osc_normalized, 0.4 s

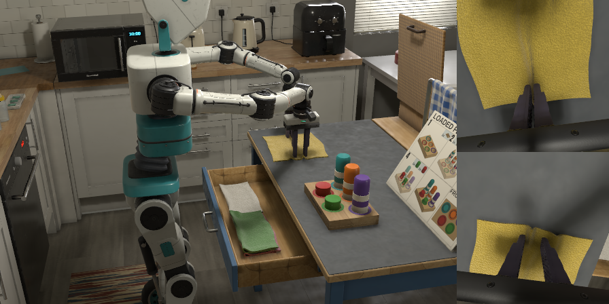R 561 0 876, 1 7 -100, -100 -2 -1, 31. L 570 192 876, 0 0 -100, -100 -2 0, 5. Base. Camera 3 -1851 1776, 13 90 -42, 99 -16 -3

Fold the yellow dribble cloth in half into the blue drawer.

[-0.002, 0.003, 0.001, 0.000, 0.008, 0.000, 0.59, 0.000, 0.000, 0.000, 0.000, 0.000, 0.000, 0.91, 0.000, 0.000, 0.000]
